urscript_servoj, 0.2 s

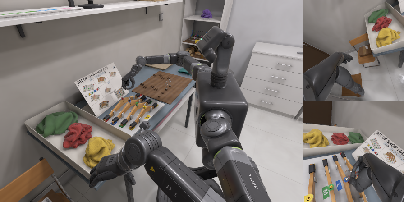R joints 92 69 -88 93 102 -52 4, 530 -318 202, -9 26 -96, 94 34 1, 0, tips 18 38 106, 19 51 108, 7 46 63, -10 43 55, -22 42 51. L joints 66 101 -42 131 87 -71 36, 355 382 294, 0 0 -100, -100 0 0, 96, tips 15 12 123, 21 -106 124, 4 -106 125, -13 -107 122, -28 -104 102. Torso joints 251. Base. Camera 186 653 806, 15 -81 -57, -98 -18 0
servoj([1.6117, 1.2004, -1.5306, 1.6159, 1.7861, -0.9083, 0.0770]) # right
rq_move(255) # right
set_thumb([0.018, 0.038, 0.106]) # right
set_index([0.019, 0.051, 0.108]) # right
set_middle([0.007, 0.046, 0.063]) # right
set_ring([-0.010, 0.043, 0.055]) # right
set_little([-0.022, 0.042, 0.051]) # right
servoj([1.1499, 1.7628, -0.7322, 2.2904, 1.5100, -1.2330, 0.6248]) # left
rq_move(0) # left
set_thumb([0.015, 0.012, 0.123]) # left
set_index([0.021, -0.106, 0.124]) # left
set_middle([0.004, -0.106, 0.125]) # left
set_ring([-0.013, -0.107, 0.122]) # left
set_little([-0.028, -0.104, 0.102]) # left
set_torso([0.251])
set_base([0.000, 0.000, 0.0000])

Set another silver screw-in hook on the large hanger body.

servoj([1.6013, 1.2060, -1.5297, 1.6219, 1.7849, -0.8881, 0.0714]) # right
set_thumb([0.018, 0.043, 0.104]) # right
set_index([0.020, 0.048, 0.106]) # right
set_ring([-0.010, 0.042, 0.056]) # right
set_base([0.000, 0.000, -0.0002])
